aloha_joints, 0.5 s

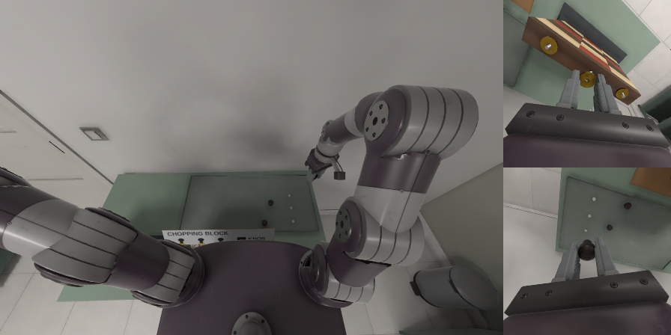R joints 8 15 9 118 0 37 -34, 387 -235 370, 0 0 -100, -44 90 0, 28. L joints 71 23 28 88 1 42 -46, 192 577 320, 0 -2 -100, -44 90 -2, 26. Torso joints 901. Base. Head 0 54. Camera 13 2 947, 58 0 -81, 0 -100 0
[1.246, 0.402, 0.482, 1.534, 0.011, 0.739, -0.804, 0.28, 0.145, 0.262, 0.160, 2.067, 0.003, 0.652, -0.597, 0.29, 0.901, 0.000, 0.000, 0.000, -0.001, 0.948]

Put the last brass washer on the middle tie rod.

[1.251, 0.404, 0.485, 1.533, 0.002, 0.725, -0.795, 0.00, 0.146, 0.262, 0.160, 2.067, 0.002, 0.653, -0.598, 0.00, 0.901, 0.000, 0.000, 0.000, 0.001, 0.949]
